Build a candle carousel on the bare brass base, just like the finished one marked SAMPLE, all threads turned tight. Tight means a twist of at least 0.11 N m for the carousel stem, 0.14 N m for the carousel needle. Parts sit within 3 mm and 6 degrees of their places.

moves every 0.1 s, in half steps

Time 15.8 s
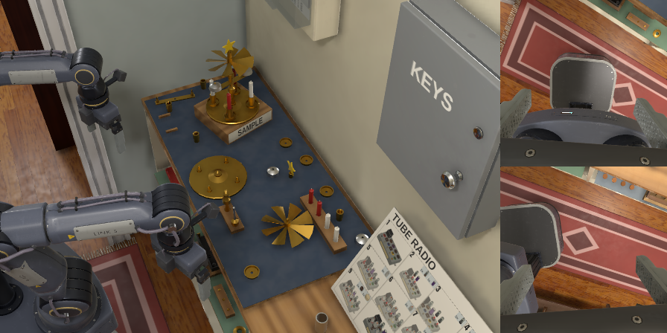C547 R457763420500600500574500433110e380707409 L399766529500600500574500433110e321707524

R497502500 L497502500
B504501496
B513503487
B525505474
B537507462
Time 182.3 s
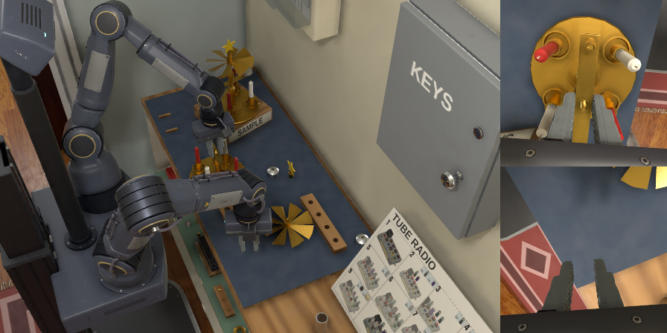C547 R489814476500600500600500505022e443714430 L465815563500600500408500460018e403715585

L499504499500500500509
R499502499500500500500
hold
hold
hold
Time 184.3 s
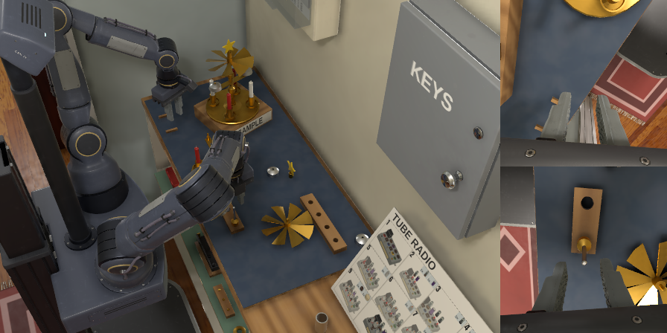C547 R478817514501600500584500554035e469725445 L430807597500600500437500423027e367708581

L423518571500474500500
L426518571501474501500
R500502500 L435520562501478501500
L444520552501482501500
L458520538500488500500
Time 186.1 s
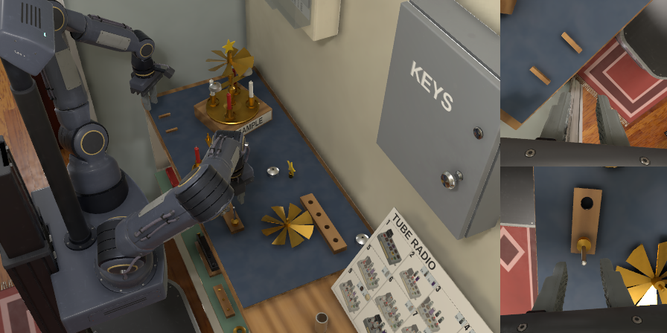C547 R478817515501600500584499554035e469725445 L411814617500600500456500410027e363708579

R499540501
R500556500
R499566499500502500500
R497562497
R499554499
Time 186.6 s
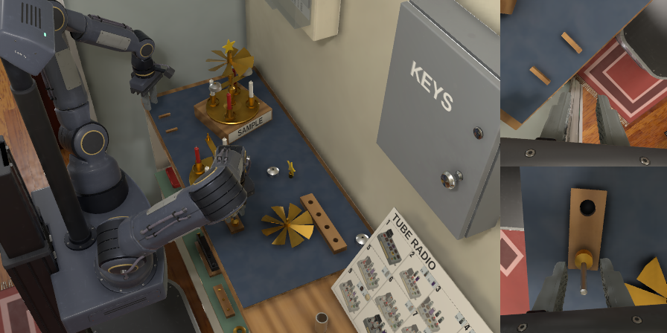C547 R478831515500600500584500554035e476731449 L411814617500600500456500410027e363708579

R499540499500500500500
R497528500
R499516499
R499506499
hold
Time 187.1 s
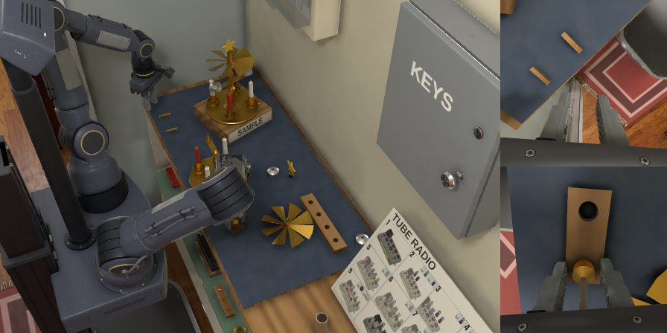C547 R478838515500600500584500554035e479734452 L411814617500600500456500410027e362708579

hold
R499502499500500500478
hold
hold
hold
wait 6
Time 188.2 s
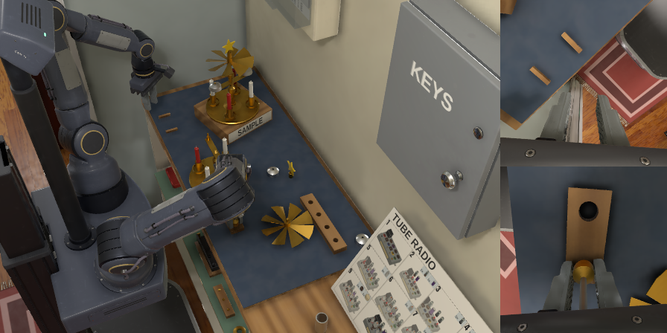C547 R478838515500600500584500554021e479734452 L411814617500600500456500410027e363708579

R499496499
R499490499
R499484499
R499484499
R500480500500494500500
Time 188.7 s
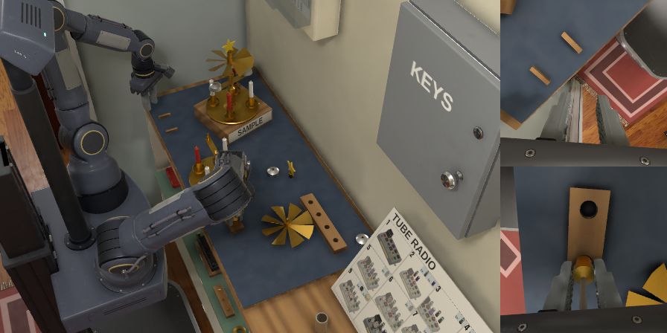C547 R478835515500600500584500554021e477732451 L411814617500600500456500410027e363708579

R499474501500484500500
R500470511500472500500
R506470528500462500500e507506501
R511468544500452500500
R514468552501446501500
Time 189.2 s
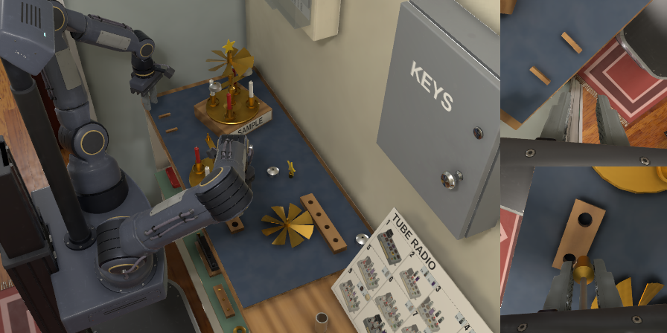C547 R480826521499600499565501576021e478733451 L411814617500600500456500410027e363708579

R514468558501444501500
R512470559500442500500
R507470559501444499500
R503468561501442499500
R494468558501442499500
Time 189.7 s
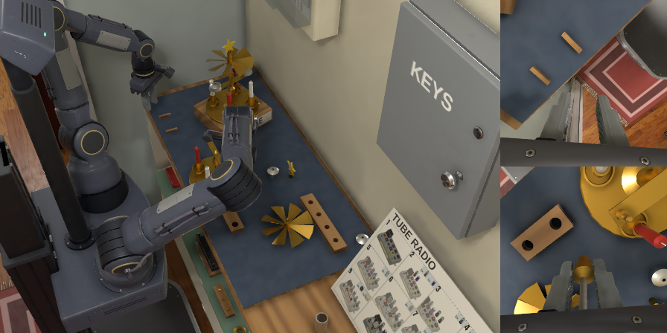C547 R482816539499600499509501600021e483738462 L411814617500600500456500410027e363708579

R485468555500444500500e506516545
R477468553500444500500e504514545
R468468550500444500500e498508545
R461470546501444499500e495504545
R456470543501442499500
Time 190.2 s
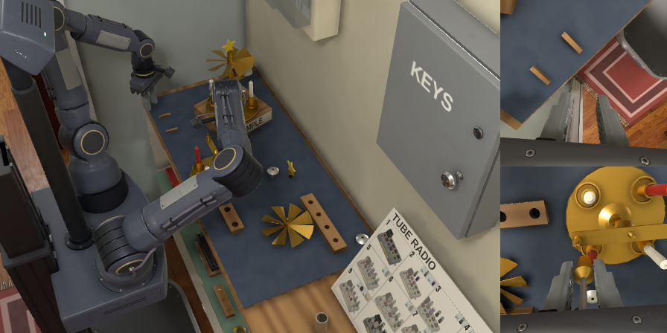C547 R474807553500600499456501590021e484742475 L411814617500600500456500410027e362708579

R454474539500444500500
R453480540501446501500
R461492535501460501500
R471508525500476500500
R483512512
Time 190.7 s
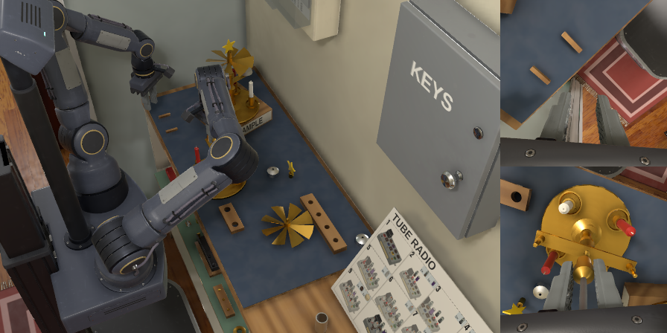C547 R465805563500600499426501568021e482744487 L411814617500600500456500410027e363708579

R493508502
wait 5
R500500497
hold
hold
R500510497503498500500
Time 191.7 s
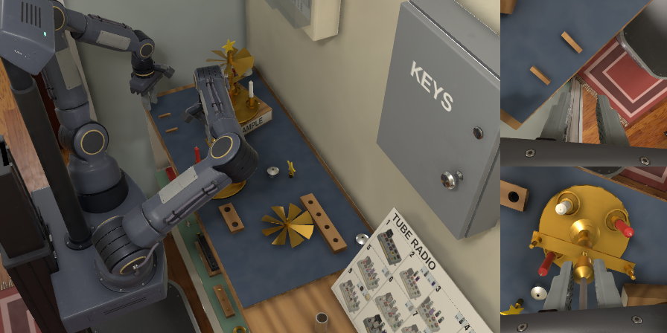C547 R464805563500600499427501568021e482744487 L411814617500600500456500410027e363708579

R500522497
R500524497
R500518497
R500514497
hold
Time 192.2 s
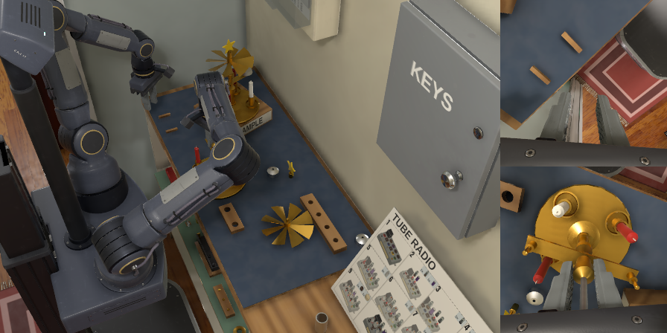C547 R464809563500600500426500567021e483746487 L411814617500600500456500410027e363708579

hold
R503502497500548500500e494492497
R503502497500596500500
R503502497501610499500
R503502497500610497500e482470499
